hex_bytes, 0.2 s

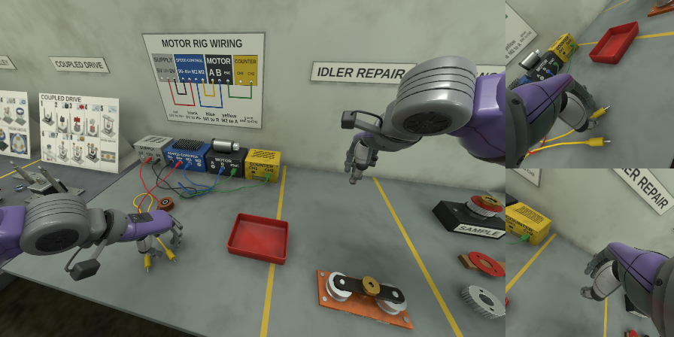R 239 251 321, 0 100 0, 33 0 94, 26, tips 15 26 124, 23 67 125, 6 67 125, -10 40 66. L -218 417 230, 0 100 0, -67 0 -74, 24, tips 15 -27 124, 24 -66 125, 6 -66 125, -10 -40 66. Base. Camera 444, 0 59 80, 100 0 0

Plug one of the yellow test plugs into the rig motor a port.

800800800800800800BA08008008008008008008008008008008008007FE800876800800800BF2800800800800800800800800800800800800800800800
